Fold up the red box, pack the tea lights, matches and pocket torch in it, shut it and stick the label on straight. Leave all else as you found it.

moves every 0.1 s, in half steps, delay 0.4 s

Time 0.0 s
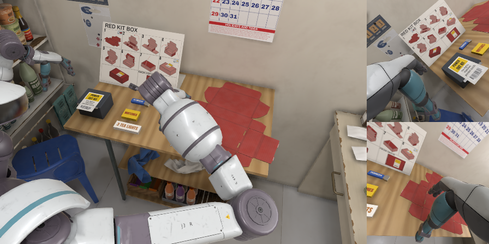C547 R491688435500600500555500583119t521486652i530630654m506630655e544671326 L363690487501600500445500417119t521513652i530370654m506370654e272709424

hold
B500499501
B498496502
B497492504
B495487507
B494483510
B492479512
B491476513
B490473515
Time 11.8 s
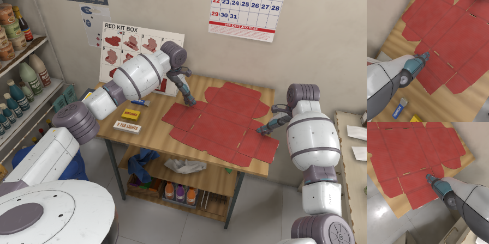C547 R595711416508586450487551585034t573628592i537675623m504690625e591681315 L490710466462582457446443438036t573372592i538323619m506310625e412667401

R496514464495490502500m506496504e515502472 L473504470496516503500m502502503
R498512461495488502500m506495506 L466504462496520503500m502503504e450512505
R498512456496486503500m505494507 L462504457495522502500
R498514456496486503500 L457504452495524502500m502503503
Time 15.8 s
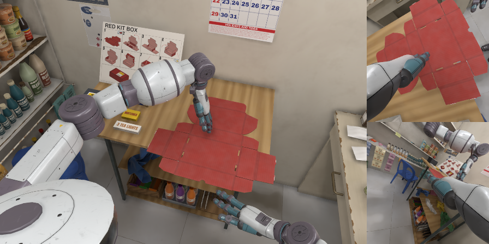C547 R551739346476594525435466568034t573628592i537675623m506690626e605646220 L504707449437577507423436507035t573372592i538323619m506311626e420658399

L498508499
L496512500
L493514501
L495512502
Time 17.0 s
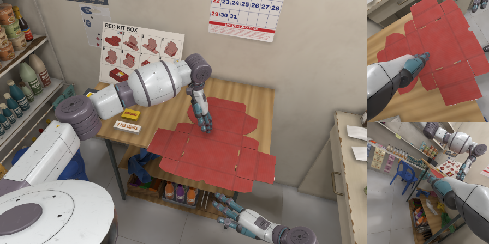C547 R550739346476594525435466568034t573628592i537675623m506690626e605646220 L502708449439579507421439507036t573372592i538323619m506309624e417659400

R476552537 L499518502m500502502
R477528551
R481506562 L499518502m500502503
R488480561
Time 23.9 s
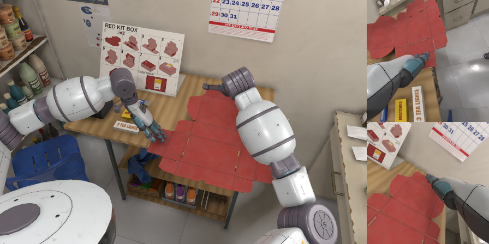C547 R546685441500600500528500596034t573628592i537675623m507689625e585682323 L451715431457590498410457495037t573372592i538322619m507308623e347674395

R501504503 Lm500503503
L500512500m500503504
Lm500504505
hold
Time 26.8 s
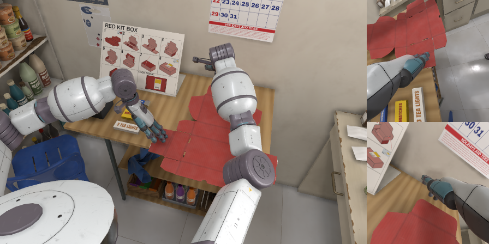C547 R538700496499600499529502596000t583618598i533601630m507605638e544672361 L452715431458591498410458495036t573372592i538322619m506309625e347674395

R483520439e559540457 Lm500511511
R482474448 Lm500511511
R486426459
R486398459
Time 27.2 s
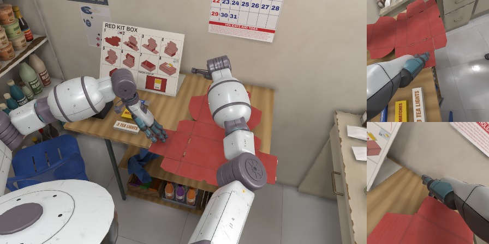C547 R537712492500600500529500596000t583618598i533601630m507605638e550681356 L452715431458591498409458495036t573372592i538322619m506310625e347674395

R484400453
R483406446e530464486
R481412438e533466484
R477420429e534474479 Lm501511512
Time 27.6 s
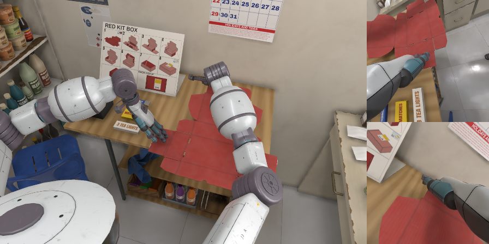C547 R535703483500600501529499596000t583618598i533601630m507605638e558681351 L452715431458591498409458495035t573372592i538322619m506310625e347674395

R475424423 L496514500497498514500
R474432416i501499500
R473442411
R471452405
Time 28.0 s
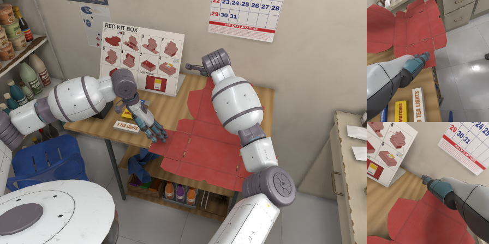C547 R531684470500600501529499596000t583618598i533601630m507605638e565675346 L452715431458591498409458495036t573372592i538322619m506310625e347674395

R470460403e530492473
R469476400e532496469
R468490397i499499499e534498466
R467504396e544484455 Lm499512511
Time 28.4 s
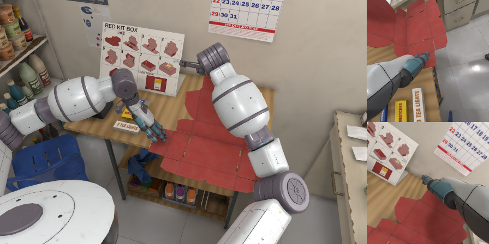C547 R525671452500600501529499596000t583618598i534601630m507605638e572674341 L452715431458591498410458495035t573372592i538322619m507310626e348674395

R468514397e550470447
R471528401e547474446
R471546405e537500452 L493514501
R474562416e527524458 Lm500512512
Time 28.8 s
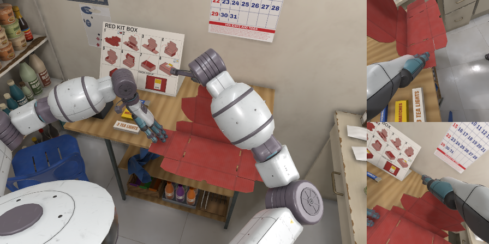C547 R519667431501600502529498596000t583618598i533600629m507605638e580673333 L452715431458591498410458495035t573372592i538322619m507310626e348674395

R477576429i500500501e521538461 Lm500511512
R485590451e515544463 Lm500511512
R492600473e512548465
R497596496e508544472
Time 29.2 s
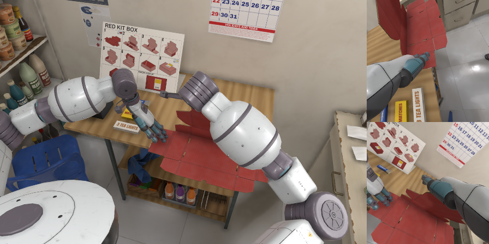C547 R512674410501600502529498596000t583618598i533600629m507605638e589672322 L452715431458591498410458495035t573372592i538322619m506311626e348674395

R502580513
R505560516
R503538511
R501498503
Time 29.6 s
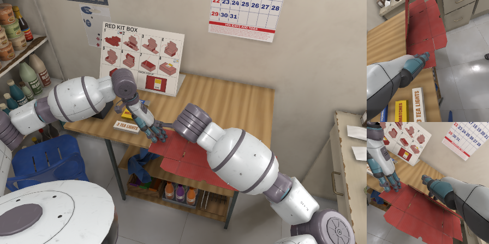C547 R510692401501600501529499596000t583618598i533600630m507605638e591682315 L452715431458591498410458495035t573372592i538322619m506311626e348674395

R499456497 Lm499511511
R496418498m500499500
R498400504e492448532
R505394521e490440536
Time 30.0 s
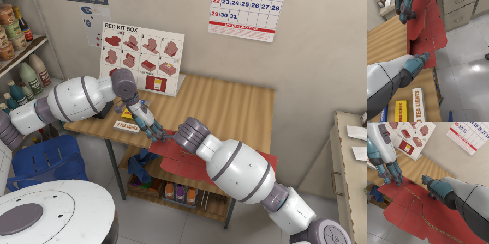C547 R510702403500600500529500596000t583618598i533600630m507605637e591685313 L452715431458591498410458495035t573372592i538322619m506311626e347674395

R511398540m500499499e491424534
R519416567e490422531 Lm500510510
R527434587e481440535
R529452599m500500501e475464539
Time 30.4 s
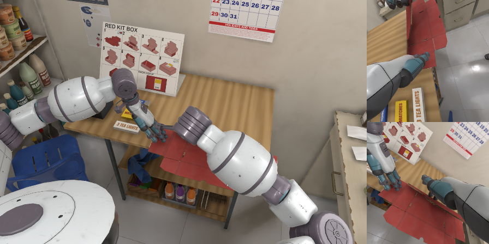C547 R511682404500600500529499596000t583618598i533600630m507605638e590676319 L452715431458591498410458495035t573372592i538322619m506311626e348674395

R531462604e472476540
R532470607e466480543
R531470604e463478544
R525448586e465464540 Lm499510510
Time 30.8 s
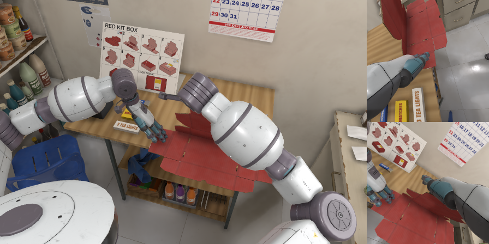C547 R515667419500600499529501596000t583618598i533600630m507605637e586663327 L452715431458591498410457495035t573372592i538322619m506311626e348674395

R524424553501498498500e473454529
R530428495496488500500e501462498
R540454442487478502500e528482468
R549474411484474505500e545496449
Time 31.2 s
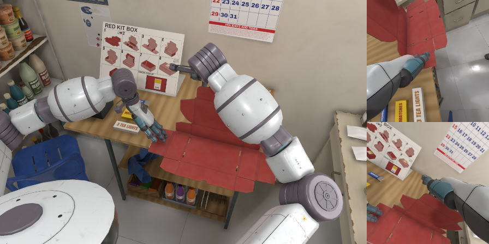C547 R521658440500600499529501596000t583618598i533600630m507605638e579657336 L452715431458591498410458495035t573372592i538322619m507311626e348674395

R549482408484474505500e544498446
R529492441487484502500
R509498480
hold
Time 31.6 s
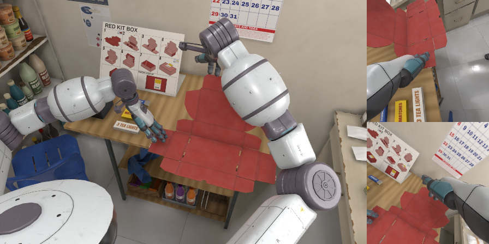C547 R527647433499600493518507598000t583618598i533600630m507605638e582651331 L452715431458591498410458495035t573372592i538322619m506310625e348673395

hold
R501502503500500500500
hold
Ri500504502m500501500
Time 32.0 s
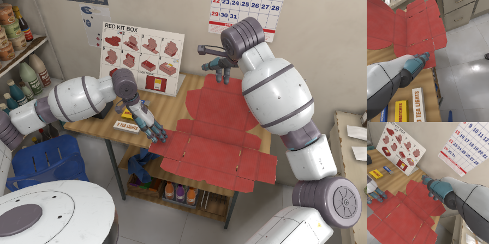C547 R532645422499599486508514599000t584618598i533600630m507605638e586651327 L452715431457590498410457495035t573372592i538322619m506311626e348673395

Rt498503499i501521509m500512506
Rt494506497i503548507m500539511
Rt491507496i504562492m500564500
R501502503t491507495i503547484m500562486 Lm499509510
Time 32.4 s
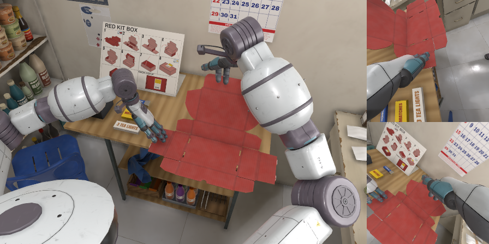C547 R532645423499599486508514599000t584618598i533600630m507605638e586651327 L452715431457590498410457495035t573372592i538322619m506311626e348673395

Ri501523486m500539481
Rt497503498i501508492m500519485
Ri501506494m500508492
Rt500501498
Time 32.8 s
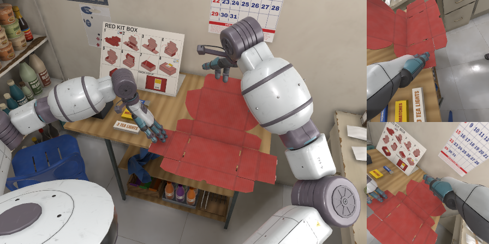C547 R532645423499599486508514599015t577624595i536660633m507660646e586651327 L452715431458591498410458495035t573372592i538322619m506311626e348673395

R511514483500494500500t499500500 L500498500
R532534449502484501500 L505464498495498513500
R550548422505476503500 L518448491494492515500
R558550408505474503500 L535454478493482512500m501500500
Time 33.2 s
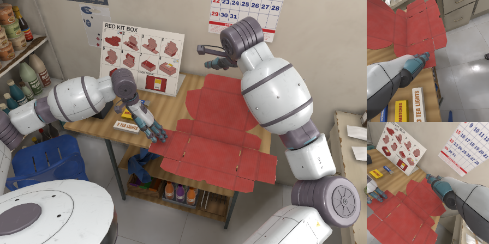C547 R532645423499599486508514599034t573628591i538677620m507689626e586651327 L452715431458591498410458495035t573372592i538322619m506310626e347673395

R556550407505474503500 L542472468492474511500m501493493
R551552412505474503500 L542486468493470510500m501492491
R552554414504474502500e549528370 L543490471494470508500
R555556414503474504500 L545492470492472507500e539490512
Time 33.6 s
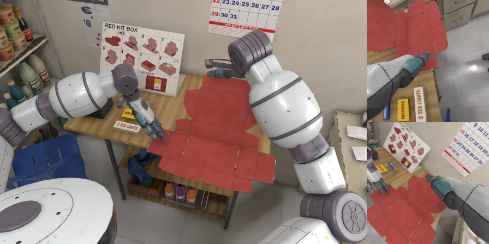C547 R539652412500599489496511599035t572628592i538678619m507689626e596660311 L453708430453588494412453493031t573372592i538322619m505319635e353669397

R555556414504472505500 L548492469492472507500
R557556415505472503500 L547490471493472505500
R551562416505474503500 L549490472493472505500
R540570420506474506500 L548490473493472505500
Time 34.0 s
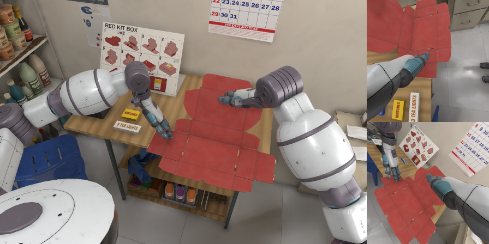C547 R550663394502600494477507597035t572628592i538677619m507689626e606666284 L462705423451585479418447477035t573372592i538322619m506311626e362668400

R527580424508476506500 L550492474493472505500
R515588429510478507500 L551492477493472505500
R500594436511482508500 L551490477491472504500e546492506
R486598445511486508500 L552490478491472504500e545484506
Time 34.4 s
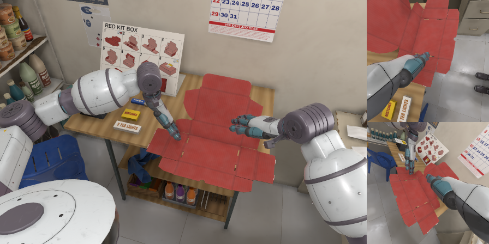C547 R562677374500600499456501590035t572628592i538677619m507689626e610666254 L474702415454580463428441463035t573372592i538322619m506311626e371667402

R475602453511490510500 L554492479493472505500e540462505
R468602458512490511500 L553492481493472505500e538462504
R464604461512490511500 L554490483493472505500e542478502
R463602462513492509500e491482470 L556492484493472505500e543494500
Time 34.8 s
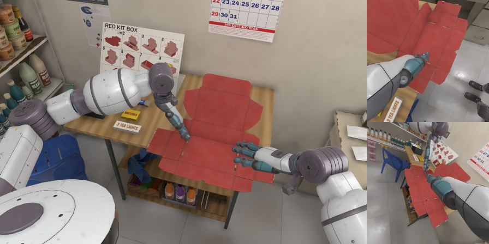C547 R563694363496600506445493583035t572628592i538677619m507689626e608655229 L484700410459577451438437454035t573372592i538322619m506311626e381665403

R458600464514492512500 L559504483493476505500e550502499
R452596468518492514500 L561526483495482504500e551514498
R446588474518494517500 L550536486497488501500e538518497
R445578480518496517500 L529536493500494500500
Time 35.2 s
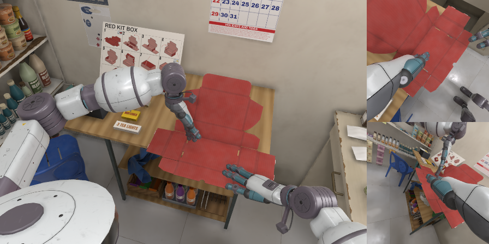C547 R555715355489598514440482578035t572628592i538677619m507689626e605648220 L495698405467572439451431446035t573372592i538322619m506311626e390659404

R448564484516496513500 L508526498
R468538492510496507500 L500516500
hold
L499512502m500498498
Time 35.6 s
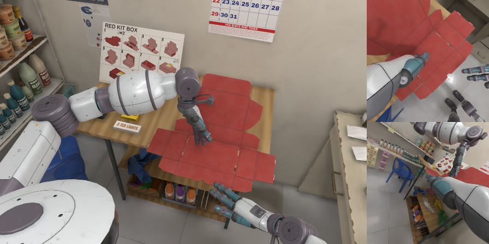C547 R545734349478594525439466572035t572628592i538677619m507689626e605650219 L507703402473569433459428443035t573372592i538322619m506311626e398662403

hold
Lm500497497
hold
R500500500
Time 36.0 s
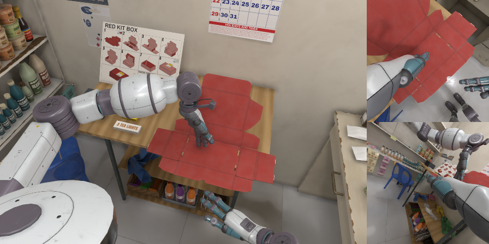C547 R539741348473591531440459569035t572628592i538677619m507689626e605653220 L507704402474572435459431440035t573372592i538322619m506312628e397663403

Lm500498497
R502500501 Lm500498497
hold
hold
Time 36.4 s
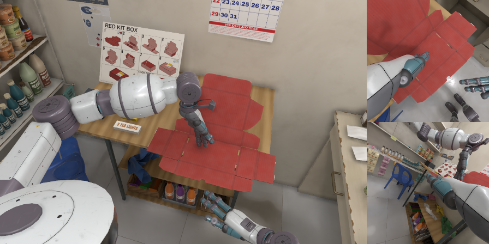C547 R539741348473591531440459569035t572628592i538677619m507689626e605653220 L507704402474572435459431440035t573372592i538322619m506311626e397663403

hold
L496512498
L493516492
L489518487m499500500
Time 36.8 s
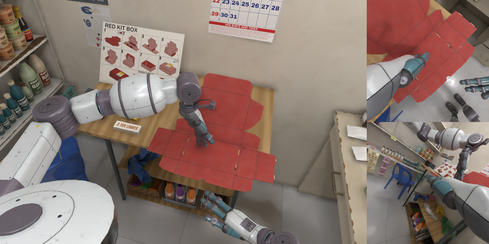C547 R539741348473591531440459569035t572628592i538677619m507689626e605653220 L507704402474572435459431440036t573372592i538322619m507310625e397663403

L487518486m499501501
L489516490m499502503
Lm498505507
Lm498507509
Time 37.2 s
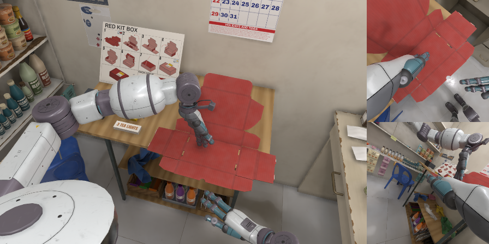C547 R539741348473591531440459569035t572628592i538677619m507689626e605653220 L507705401475572436458432440037t573372592i538322619m507307622e395663403

Lm498505507
Lm498506508
R489518508 L496514498m497507509
R472544519 L496518498m497510513
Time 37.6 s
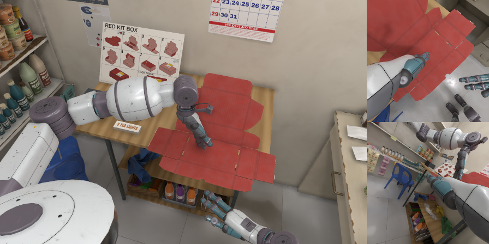C547 R539741348473591530440459569035t572628592i538677619m507689626e605653220 L506706399475573437458433439038t573372592i538322619m507305618e394664403

R461558536500502500500 L498522499m497511514
R460554546 L496524500m497512514
R464534556 L495524497m497512513
R470512566 L495524497m497512513
R476492567 L495524497m497511512
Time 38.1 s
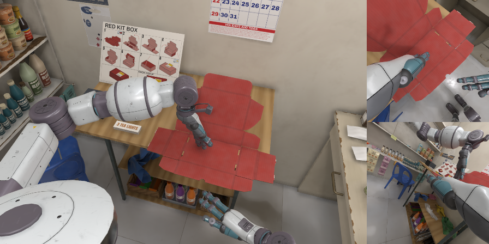C547 R535746350473591530440459569035t572628592i538677619m507689626e607659227 L506706399475574437457433439038t573372592i538322619m507305620e394664403

R481480558 L495524497m497512512
R487464538 L495526497m497512512
R493446514499502497500
R499436502496504495500 L494526494m497512513
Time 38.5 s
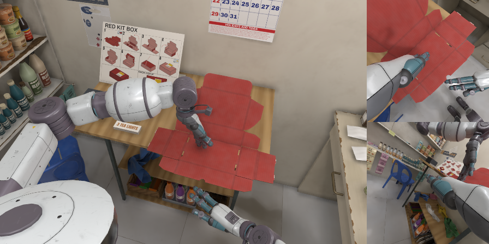C547 R528752362473591531440459569035t572628592i538677619m507689626e609670239 L506706400476576439456436437037t573372592i538322619m507308623e393664403

R501430503494506494500m499502498 Lm497512513
R504432514493506496500m499503496 Lm497513513
R509436525493506496500 Lm497514514
R515446535492506494500m498504495 L495526497
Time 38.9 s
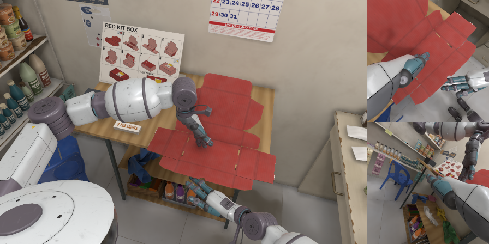C547 R526742368476593529440462571034t572628592i538677619m507687629e609669241 L506707400477577440456437436036t573372592i538322619m506308623e393664403

R520456543490508493500m497506493e504498531 L493528496m497515515
R525470547490510493500m496507492e503496542
R526482550489512494500m494508491e501504546 Lm497515515
R521496545489512494500m493507491e501512541 Lm497516516
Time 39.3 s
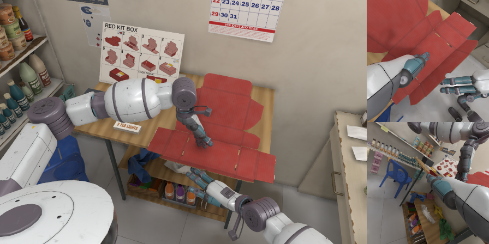C547 R527729371482595524441470575032t572628592i538677619m509684631e609667243 L506707400477577440456437436036t573372592i538322619m506309623e393664403

R517506536491510495500m492506493e499512536 L496528495
R511508517m491504495e501504512 Lm497516516
R505504496501502503500m492504495e501496485 Lm497516516
R504502475506498506500e501488460 Lm497516516
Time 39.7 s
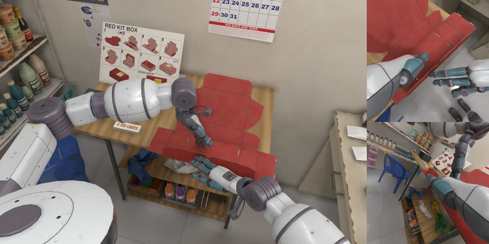C547 R532724379489598517444479580035t572628592i538677619m510690625e610668252 L506707400477577441455437436036t573372592i538322619m507309624e392664403

R512504461510494507500m496499501 Lm497516516
R525500452509494509500m497497504 Lm497517516
R538496450507496508500m499497505
R549488451501496503500m500499502 Lm497517516
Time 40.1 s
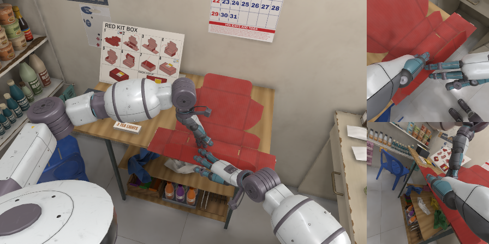C547 R533724380489598517445480581038t572628592i538677619m504695619e610667251 L506707400477577441455438436036t573372592i538322619m506310625e392664403

R557482451494494499500m501498502 Lm497517516
R566476451486492493500m503499501
R573474452481490488500m503501498
R574472453481490485500m502502497
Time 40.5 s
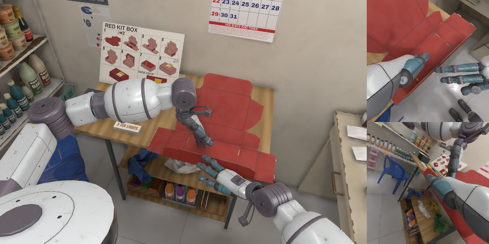C547 R538722370484596524442471576037t572628592i538677619m502693622e609661235 L506707400477578441455438436036t573372592i538322619m506310625e392664403

R577472453479490484500m501502498
R557478465483492489500m501502498 Lm498517516
R531490485
Rm500503496 Lm498518517
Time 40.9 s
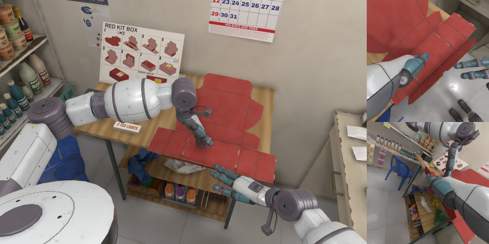C547 R552717359489598514436482575035t572628592i538677619m505689628e607656226 L506707400477578441455438436036t573372592i538322619m506310625e392664403

Rm500502497
R501504503498500499500m500501498
Rm500498502
R510506503498496499500m500498502
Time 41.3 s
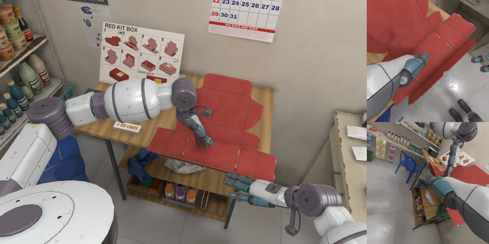C547 R562712352495600506432492573035t572628592i538677619m506690626e606654223 L506707400477578441455438436036t573372592i538322619m506310625e392664403

R546520499498486499500
R583534497498474499500
R603544498498470499500
R598546507498472499500
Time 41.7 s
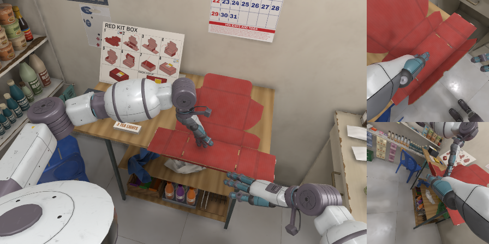C547 R562713352496600505431493572035t572628592i538677619m506690625e606654224 L506707400477578441455438436036t573372592i538322619m506310625e392664403

R575548529496482498500
R550540551496490498500
R529510565 Lm498519517
R516482572e509518568
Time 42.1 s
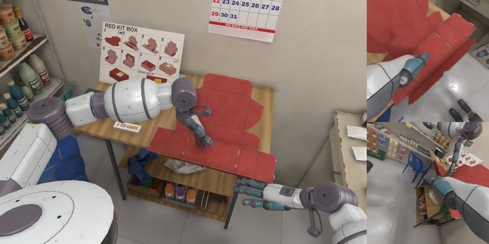C547 R578719352495600504420494560035t572628592i538677619m506689626e607656227 L506707400477578441455438435036t573372592i538322619m506310625e392664403

R499468574 L492530494
R483470575 Lm498518517
R469480572
R461488570m499502498 L492528494
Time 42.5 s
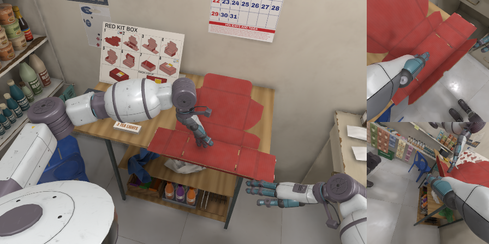C547 R588724361495600503416494554035t572628592i538677619m506689626e610663241 L506707400477578441455438435035t573372592i538322619m506311626e392664403

R458498562 L492528494
R473504542m499502498
R518502500
R566500469m500499500
